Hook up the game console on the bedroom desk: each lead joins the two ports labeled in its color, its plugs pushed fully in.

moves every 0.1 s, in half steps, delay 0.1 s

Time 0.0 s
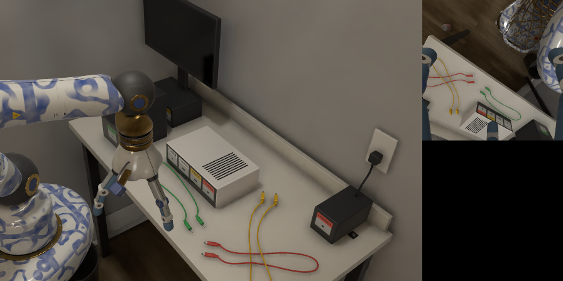C538 R475663412501600500427500568142t500418647i571541647m429541647e399599382

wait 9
R501502501
R506518511500498500500t500506500i495497500m505497500
R511540523501494501500t500512500i490494500m510494500
R518560533501486504500t500511500i490494500m510494500
R522576537501480504500t500509499i491495499m509495499
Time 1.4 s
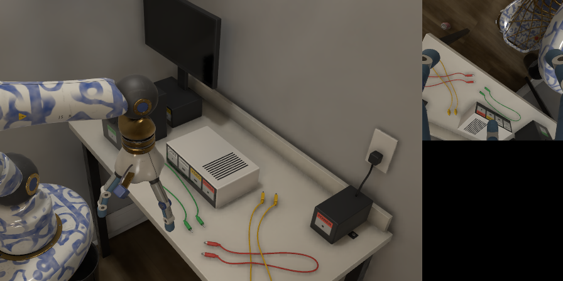C538 R476668415500600501426499567135t500424647i566538647m434538647e401598382

R531590543503474506500t500506500i491495500m509495500
R538598547503472506500t500505500i490495500m510495500e600514502
R543602550503472506500t500506500i490494500m510494500
R542602548504474504500t500507500i490494500m510494500
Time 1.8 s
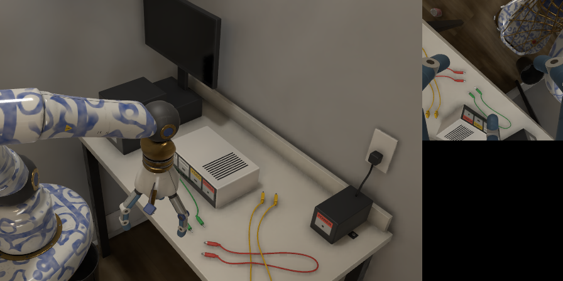C538 R482686424495600502415495553111t500434647i554531647m446531647e418599384

R539604546504476504500t500508500i490494500m510494500
R536604543504478504500t500508500i490494499m510494499
R527598536504482501500t500508500i490494495m510494495
R517588528503486500500t500508500i490494491m510494491
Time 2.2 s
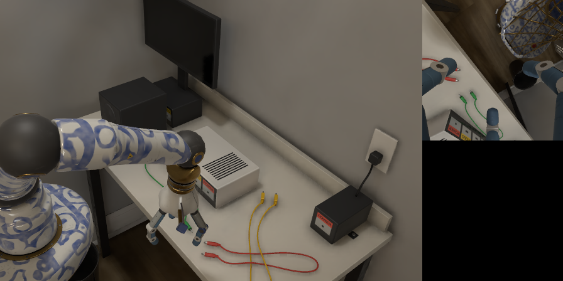C538 R491709433489599503408489536086t500444647i542524647m458524647e443609383

R508572520501492499500t500509500i489494487m511494487
R504554513501496499500t500510497i490494490m510494490
R500528506t500512492i490494494m510494494
R499508501t500512489i491495499m509495499
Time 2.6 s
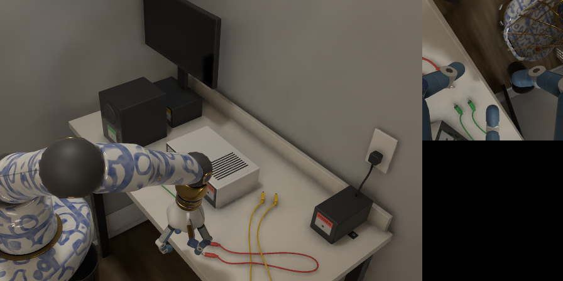C538 R493725438488599503405487529058t500454646i528516634m472516634e455619384

Rt500512489i495497500m505497500
R500500500t500510493i496498500m504498500
Rt500508497i496498500m504498500
Rt500506499 B503496503
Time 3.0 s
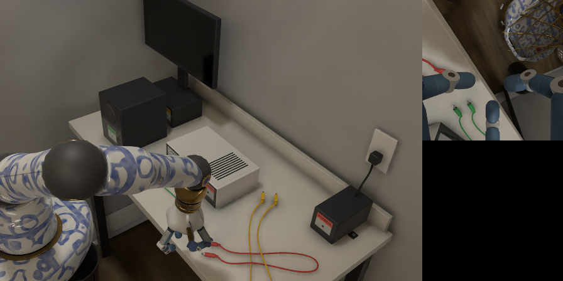C538 R493726438488599504405488529035t500470634i520512633m480512633e455619384

Rt500505500 B512487511
Rt500504500 B523475521
Rt500503499i498499499m502499499 B531466529
Rt500505497i494496496m506496496 B534462533
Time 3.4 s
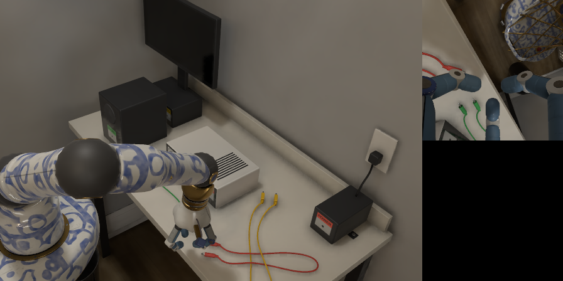C538 R499726441489599503404488526026t500477633i517510633m483510633e463619386

Rt500500499i499499499m501499499 B533464532
Rt500503499i496498498m504498498 B528470527
Rt500501502i503502502m497502502 B519479518
hold
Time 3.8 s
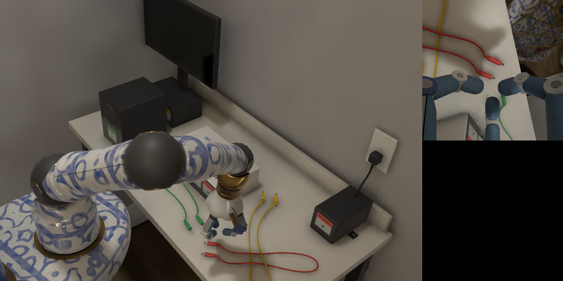C538 R517726451488599502402488517019t500479631i514508631m486508631e487619392

Rt500500501
hold
hold
hold
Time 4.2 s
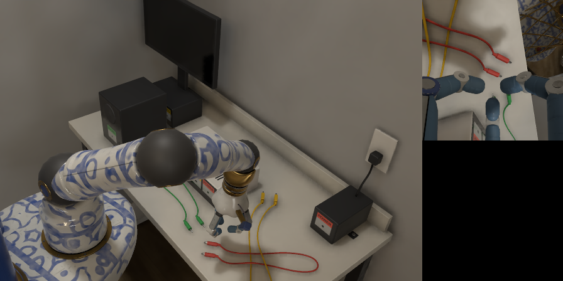C538 R519726452488599502402488516022t500481633i516510632m484510632e490619393

hold
hold
R500502500
R497516497
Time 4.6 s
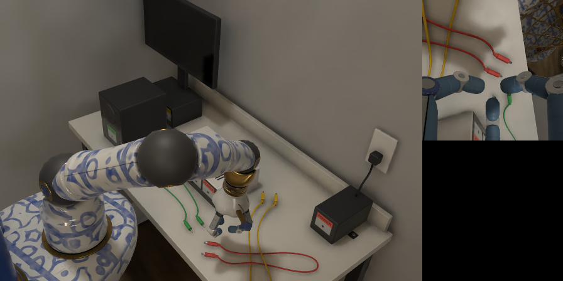C538 R520726452488599502402488516022t500481632i517510633m483510633e490619393

R496534496
R493552493500502500500
R493564490
R493568490
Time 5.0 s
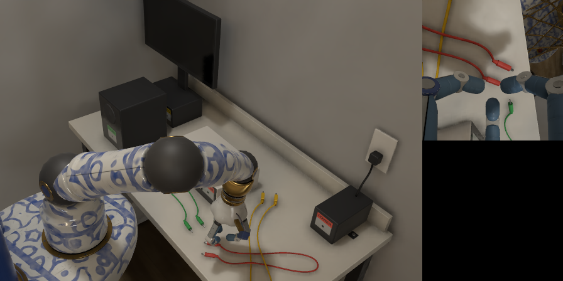C538 R519734451488599502402488517022t500481632i517510633m483510633e492622393

R494564491
R496554493
R496544496
R497528497
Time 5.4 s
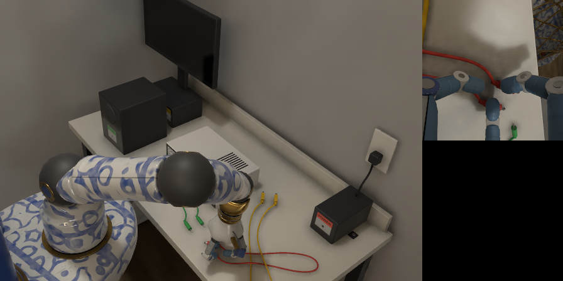C538 R517747449488599502402488517022t500481632i517510633m483510633e498630393

R500514497
R499506499500502500500
hold
hold
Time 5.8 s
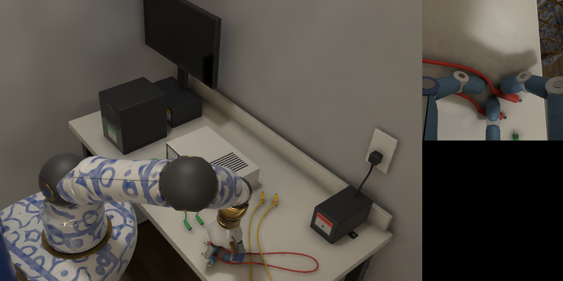C538 R517750449488599503402488518022t500481632i517510633m484510632e499632393

Rt500503501i498499500m501498501
Rt500505501i496498500m503497501
R497502500i496497500
Rt500504500i496497500m503497500
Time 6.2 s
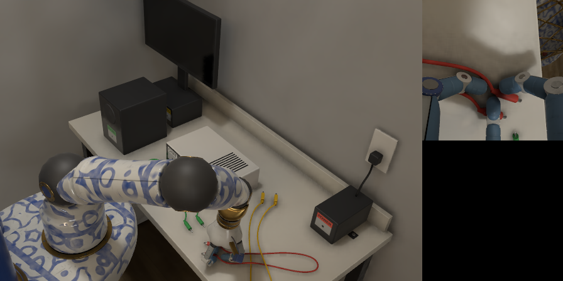C538 R517750449488599503402488518016t500485633i514508633m486509632e499632393

Rt500504500i496497500m504497500
Rt500504500i495498500m504497500
Rt500500499i498499499m501499500
Rt500503498i494497496m504497497
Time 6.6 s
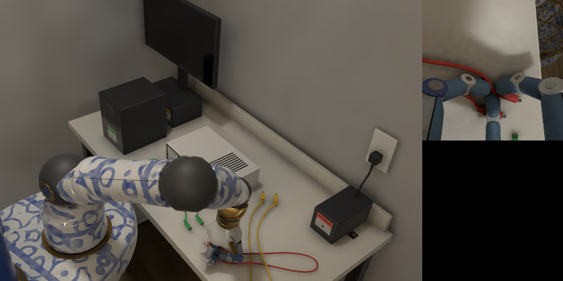C538 R517750449488599503402488518009t500489633i512506634m489507633e499632393

R500500500t500505497i492496495m507495495
Rt500506497i491496494m508495494
R500500500m508496495
Rt500502499i494497496m506499497
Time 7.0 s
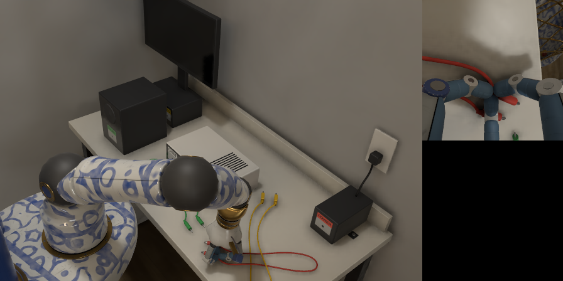C538 R517750449488599502402488518003t500492631i509505632m491503631e499632393

hold
R499500501t500502499
hold
R501496499
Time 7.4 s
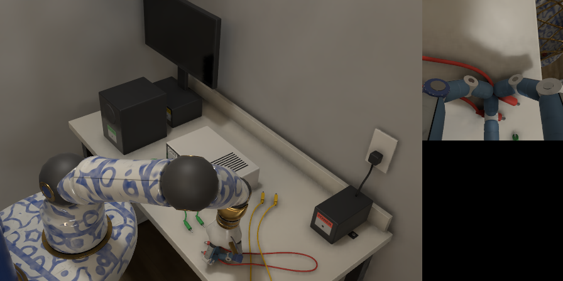C538 R517750449488599502402488518003t500492631i509505632m491503631e499632393

R507480490
R510458482500502500500
R510436470501514499500i494497497m505499497
R509420466504530499500
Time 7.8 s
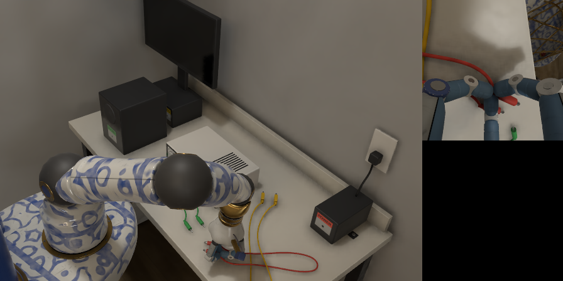C538 R518744446488599503403488520003t500492631i509505632m491503631e496630391

R506402466506546500500t500503499i493496496m506499497
R500388472508556503500
R493384482508560506500e408430484
R489384491508560506500i494497496m505499497
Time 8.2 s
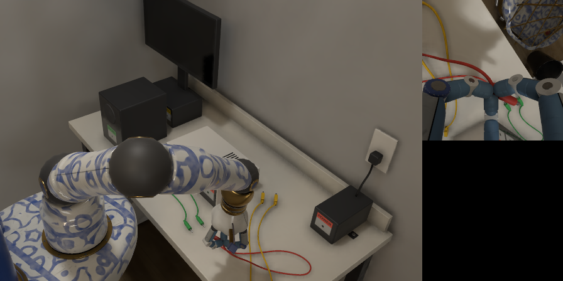C538 R519722440491599511415486551002t500492632i509505632m491503632e480617384

R484386504510562507500t500502499i495497497m504500498
R480386514511562509500t500501500i496498498
R476388524511560511500m503500499
R473392535511560514500i497498499
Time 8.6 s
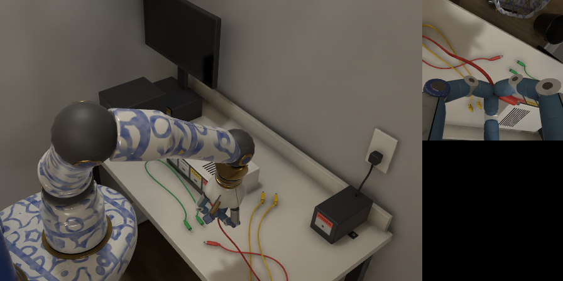C538 R516698441494598521446479582003t500492632i509505633m491503632e461603386

R470396546511560514500t500500499m502501499
R470398555513560516500
R470406563514558517500t500499500i498499499m501501500
R471418568514554517500
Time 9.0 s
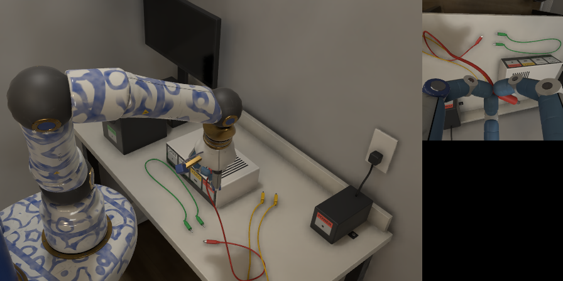C538 R509676452496595531489469594003t500491632i509505633m491503633e445594394

R478436566511546517500t500500501
R485452559510536516500t500501500m502501499
R494470548508528511500
R500486534507520507500
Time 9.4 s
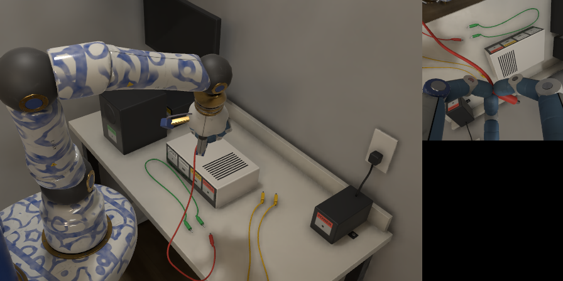C538 R506663465498592539522463590004t500491632i509505633m491504633e438590400

R501494518
hold
hold
hold
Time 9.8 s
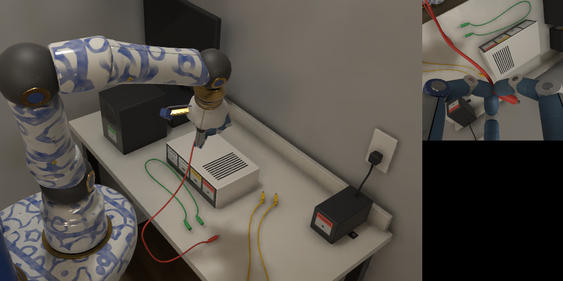C538 R506662469498591541528461588004t500491632i509505633m491504633e438589403

hold
hold
hold
hold
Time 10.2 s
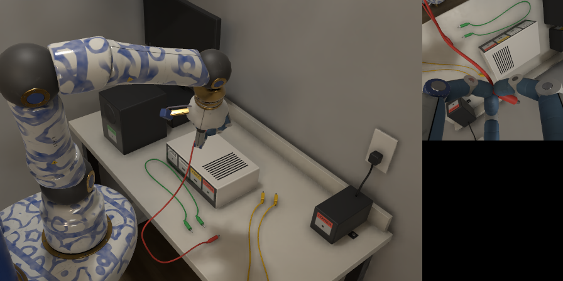C538 R506662469498591541528461588004t500491632i509505633m491504633e438589403

R521500499494512503500
R544500496487522504500
R566498496482532504500
R578498494480538506500
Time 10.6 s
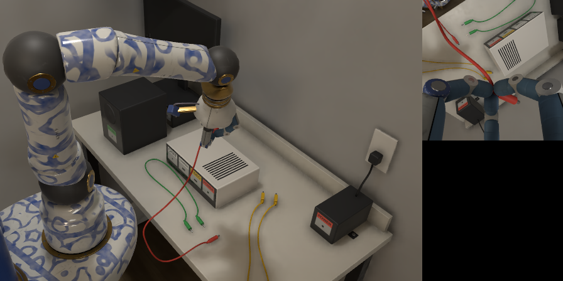C538 R512662468500593536538467586004t500491632i509505633m491504633e439587409

R581502494482536504500e515490701
R578510496483532500500e525514697
R576522492484530498500e546532649
R585536489487530498500
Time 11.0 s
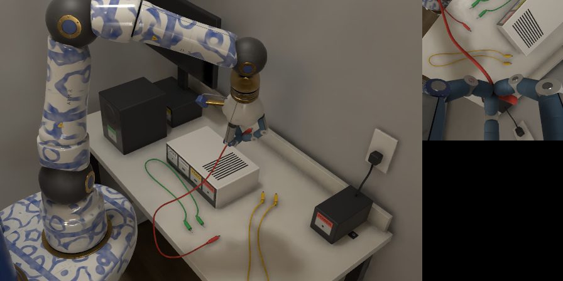C538 R529664466505597522560479577004t500491632i509505633m491504633e444586446

R595552488487530498500
R601566488489526497500
R596574487490522496500
R589580485493516496500
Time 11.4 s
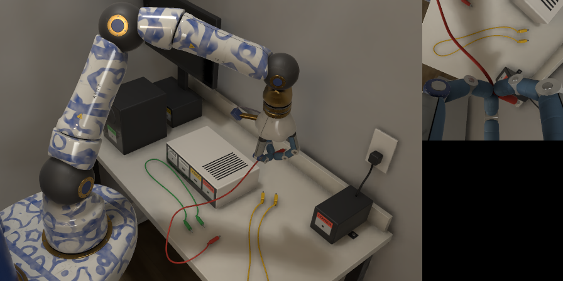C538 R549675463509599512575486565004t500491632i509505633m491504633e462597467

R585584486497510497500e586566525
R581588488e583568513
R575594488
R567594488
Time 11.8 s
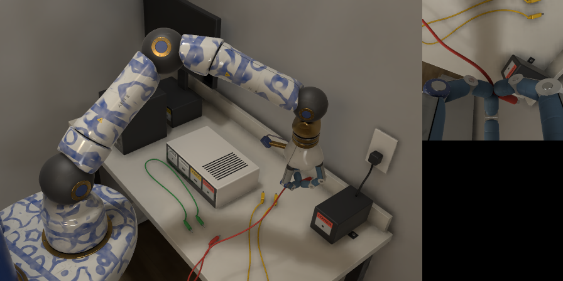C538 R567694460509599509579487561004t500491632i509505633m491504633e482612472

R561594488
R547584490
R533572493
R518554496e521536502
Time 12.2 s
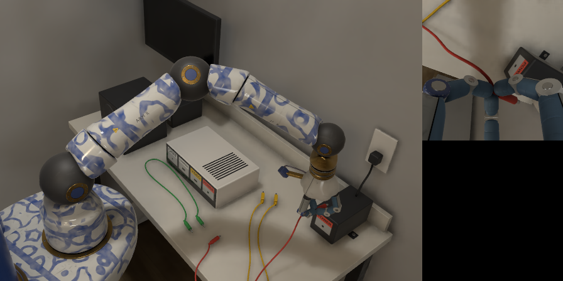C538 R579714457510599509579487561004t500491632i509505633m491504633e496626470

R509540497
R503522500
hold
hold
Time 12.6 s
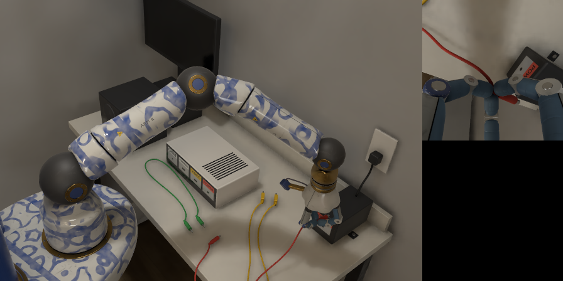C538 R580721456510599509578486561004t500491632i509505633m491504633e500632470

hold
hold
hold
R500514503500498500500
R499530507500496500500
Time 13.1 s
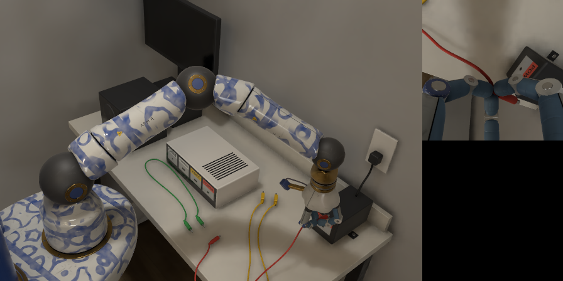C538 R580721456511599509578486561004t500491632i509505633m491504633e499632470

R496546510500494500500
R496554513500492500500
R496558513500492500500
R498556513499492499500
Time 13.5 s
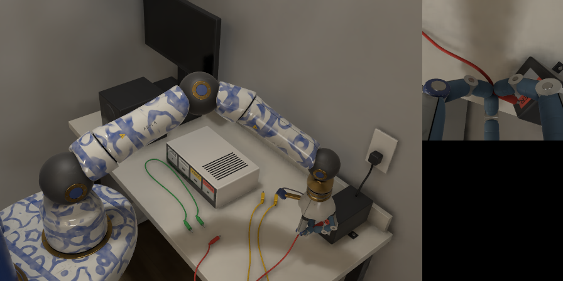C538 R580732459510599509575486565004t500491632i509505633m491504633e501636470

R503544514499494499500
R508530517500496500500
R513516513
R511504509
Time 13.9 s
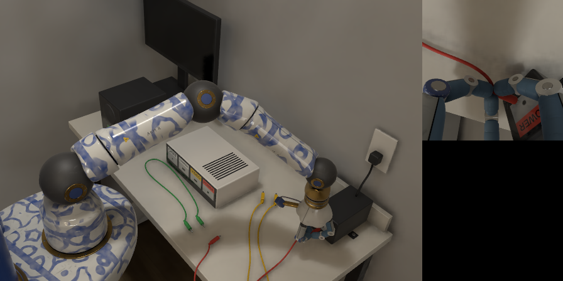C538 R581740462510599509572487568004t500491632i509505633m491504633e503641471

R504500504
hold
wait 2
R499498501
hold
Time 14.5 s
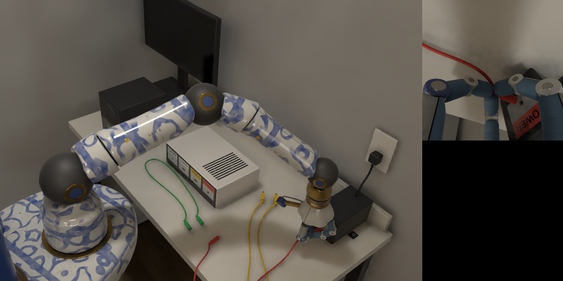C538 R582741463510599509572487568004t500491632i509505633m491504633e504643471

R500498503
R503500503
R504500501
R504500501
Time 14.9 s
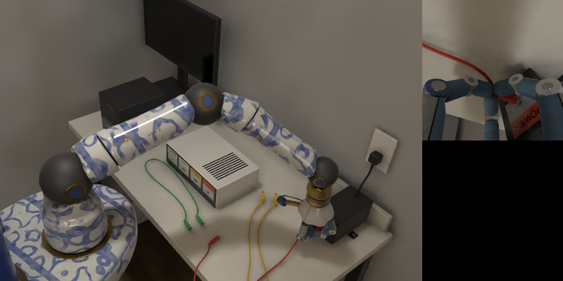C538 R582741463510599509572487568004t500491632i509505633m491504633e504643471

hold
R503500503
hold
hold
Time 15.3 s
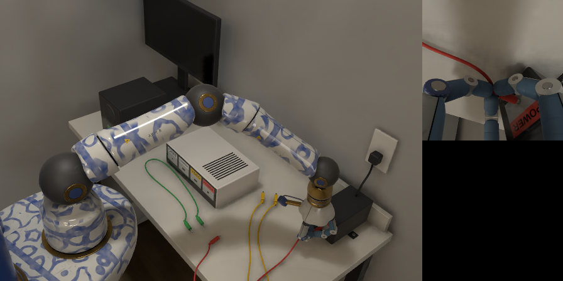C538 R582741463510599509572487568004t500491633i509504633m491503633e504644471

hold
R506500506
R510500510
R513500513
R517500514
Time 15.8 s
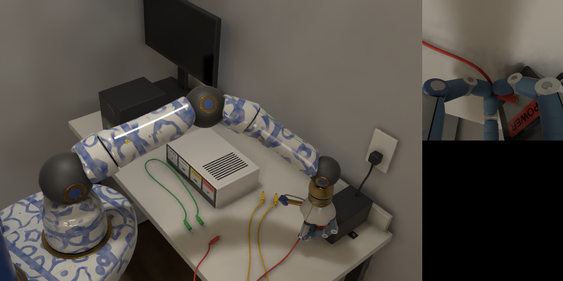C538 R583741464510599509572487568004t500490633i510503633m490503633e504645470

R518500516t500502499
R517498514i496502499
R511498511t500504498
Rt500506497i495502498m504503499
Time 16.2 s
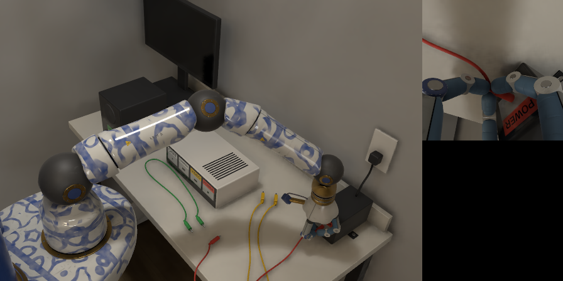C538 R585741466509599509573487568007t500487634i511501633m490500632e505647470

R510500510i494502498m505503499
hold
R508500509i495501498m503501499
R501500504t500503497i498502498m501503499e496502507
R496500499t500498498i504505499m496506500
R496500499t500494498i507507499m493507500
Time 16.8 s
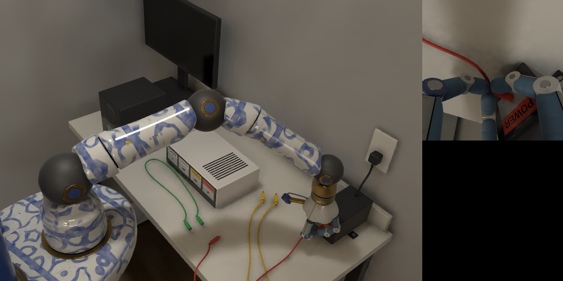C538 R585741466510599509572487568007t500487634i510500633m490500632e505647470

Rt500493499i507508500m493508501
R500494500t500495500i504506501m494507501
R499488499m497507500
R494478494
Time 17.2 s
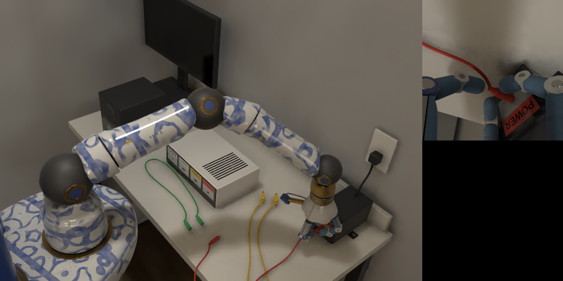C538 R585740465510599509572486568022t500480632i517508632m483508633e505646471

R489470491m499504500
R482466487t500501500m500502500
R480466483m501499500
R478478480m502497500
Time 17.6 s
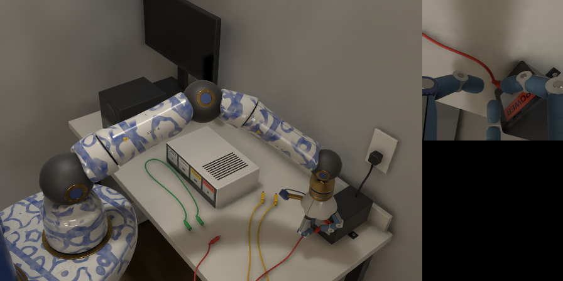C538 R582735464510599509572486568025t500480633i517510633m481513632e503640471

R476492481
R483500489
hold
hold
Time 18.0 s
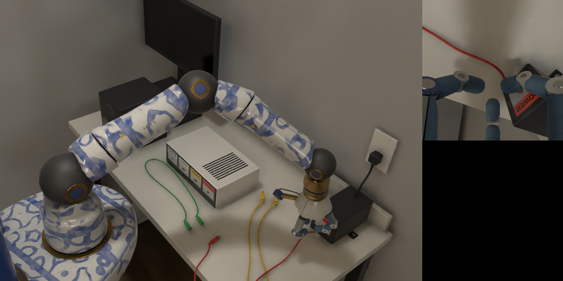C538 R578732460510599509572486568023t500481633i517510633m483510632e500635471

hold
Rt500497502i502501502m498501502
Rt500484511i514508511m486508511
Rt500464516i533519516m467519517
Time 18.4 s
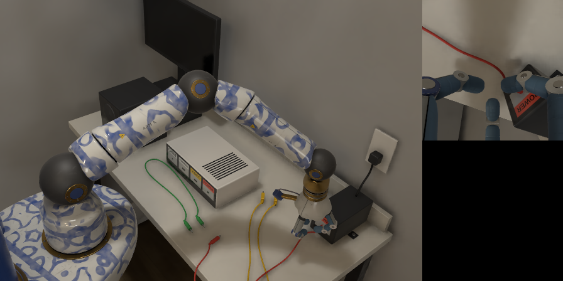C538 R578732460510599509572487568025t500479634i518510634m482510634e500635471

Rt500452512i547527511m453527512
Rt500458504i541524503m459524503
Rt500471498m475514497
hold
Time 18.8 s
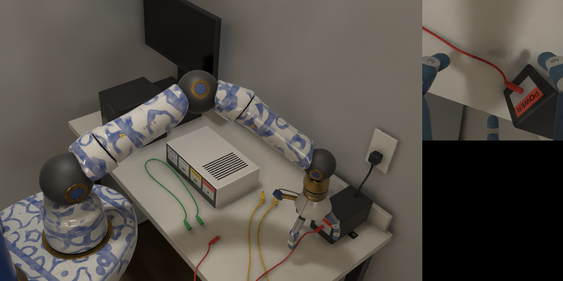C538 R578732460510599509572487568132t500428649i565538648m435538649e500635471

hold
hold
R480492503
R456486507e469464520
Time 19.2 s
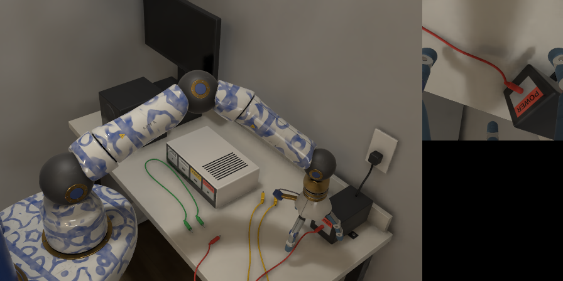C538 R578732460510599509572487568142t500418647i571541647m430541647e500635471

R432478516e453452529
R419474526e439444532
R405470537497502503500e426440533
R395468544497502506500e418442533
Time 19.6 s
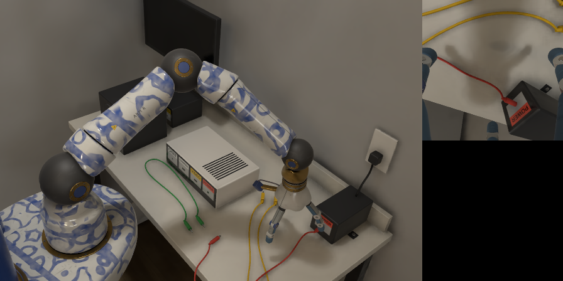C538 R563727464510599509573486567142t500418647i571541647m429541647e491625477

R392468547497502506500e412446530
R392470547497504506500
R391474549496504507500
R391478552496502507500
